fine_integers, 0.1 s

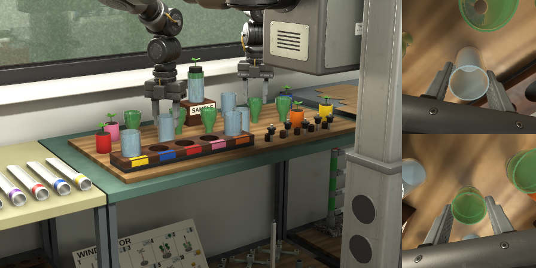R 563 -151 91, 0 0 -100, -71 -71 -1, 49. L 545 188 74, 0 0 -100, -82 -57 0, 49. Base. Camera -857 986 518, 80 -52 -29, -55 -84 -1
56298,-15124,9100,-28961,12032,-35,4892,54479,18808,7393,-27840,14483,-36,4878,0,0,0

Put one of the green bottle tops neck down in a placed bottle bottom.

56318,-15121,10230,-28961,12029,-40,4748,54456,18782,8523,-27838,14480,-54,4723,0,0,-2
